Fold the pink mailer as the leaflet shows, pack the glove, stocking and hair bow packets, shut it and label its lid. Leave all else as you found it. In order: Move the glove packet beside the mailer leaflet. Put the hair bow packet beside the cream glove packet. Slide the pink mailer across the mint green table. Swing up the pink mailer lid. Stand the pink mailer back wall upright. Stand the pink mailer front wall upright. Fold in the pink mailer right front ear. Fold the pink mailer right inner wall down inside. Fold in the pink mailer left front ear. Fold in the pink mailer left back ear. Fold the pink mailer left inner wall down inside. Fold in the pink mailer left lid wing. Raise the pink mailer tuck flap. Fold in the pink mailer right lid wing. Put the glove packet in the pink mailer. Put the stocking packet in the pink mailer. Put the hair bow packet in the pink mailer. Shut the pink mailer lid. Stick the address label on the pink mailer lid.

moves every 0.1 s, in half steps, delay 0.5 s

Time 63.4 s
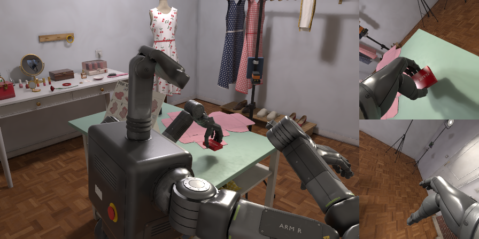C522 R604618428525597507593474525096t515488623i521606624m504606625r487607622l472604602e585606346 L541662571501600501417501444050t515486624i521421625m504422625r488422622l473425609e469659527

L392496476500496500500e412512478
L394496476498496500500e388494486
L394496476498496502500e382486483
L396496474e388484472
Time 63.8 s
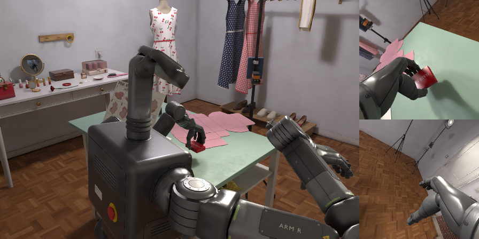C522 R604618428525597507593474525096t515488623i521606624m504606625r487607622l472604602e585607346 L520662566500600500418501442050t515486624i521421625m504422625r488422622l473425609e453665524

L396496474500496500500e400490458
L396494476500496500500t501486498i500506499e404488450
L398496478498496500500e416490444
L400496488498496500500e436496442
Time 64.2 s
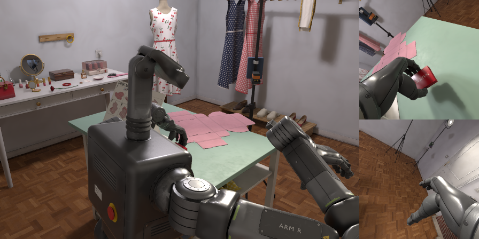C522 R604618428525597507593474525096t515488623i521606624m504606625r487607622l472604602e585607346 L498661561500600500420501440050t515486624i521421625m504422625r488422622l473425609e433667520

L404498500
L410498518500496502500e458490460
L416500536e454476474
L420500556500496502500e464474492
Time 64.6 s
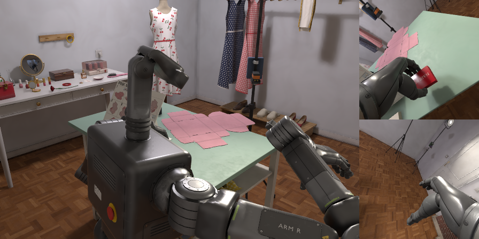C522 R604618428525597507593474525096t515488623i521606624m504606625r487607622l472604602e585607346 L477661556500600501421501438050t516486624i521421625m504422625r488422622l473425609e412665512

L426502570500496500500
L430502576
L430500580500498500500
L430500580500496500500
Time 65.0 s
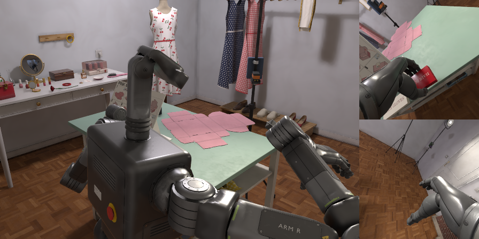C522 R603618427525597507593474525096t515488623i521606624m504606625r487607622l472604602e585606346 L458660557500600500423500436050t516486624i521421625m504422625r488422622l473425609e401664501

L430500580
L432500580500496502500
L432500580
L432500580502496502500
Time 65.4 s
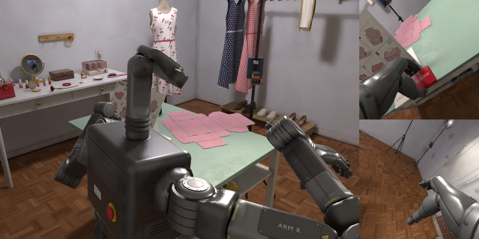C522 R603618428525597507593474525096t515488623i521606624m504606625r487607622l472604602e585606346 L442661571501600500424500435050t516486624i521421625m504422625r488422622l473425609e396659501

L432500580
L428498584502496502500
L426502586t499486499
L434508578502496500500
